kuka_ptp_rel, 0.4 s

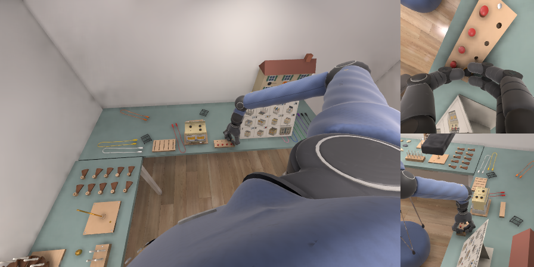R joints 68 70 -108 101 -53 -14 115, 557 -555 21, 0 0 -100, 100 5 0, 6, tips 0 -17 159, 15 10 161, -15 13 160. Torso joints 927. Base. Camera 121 -47 934, 53 -29 -79, -49 -87 0

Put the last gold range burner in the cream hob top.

PTP_REL {A1 0.10, A2 0.02, A3 0.09, A4 0.08, A5 -0.20, A6 0.02, A7 0.08}
GRIP(0.0)
SET_thumb({thumb_x 0.0, thumb_y 0.7, thumb_z -0.2})
